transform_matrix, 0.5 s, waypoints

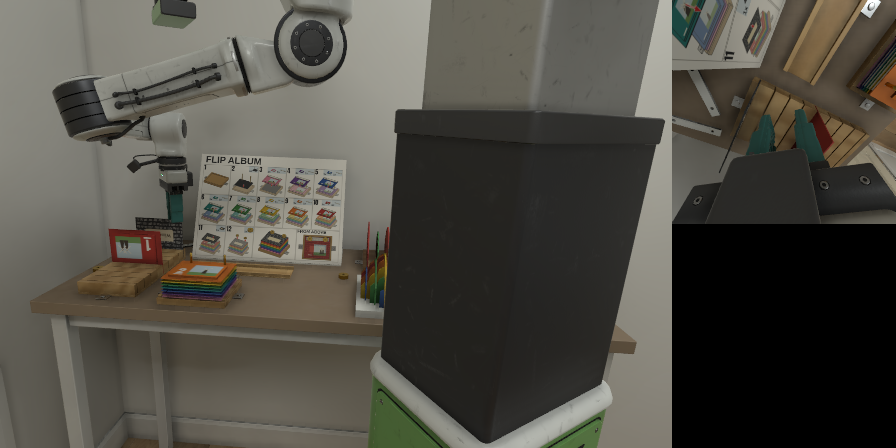R 780 154 107, 0 0 -100, -100 -6 0, 26. Base. Camera -325 325 372, 83 -50 -25, -50 -86 4
matrix: 0.061 -0.998 -0.003 0.780 -0.998 -0.061 0.000 0.154 0.000 0.003 -1.000 0.107; gripper: 0.026
base: 0.000 0.000 0.000

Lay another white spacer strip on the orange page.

matrix: 0.061 -0.998 -0.002 0.894 -0.998 -0.061 0.000 0.144 0.000 0.002 -1.000 0.090
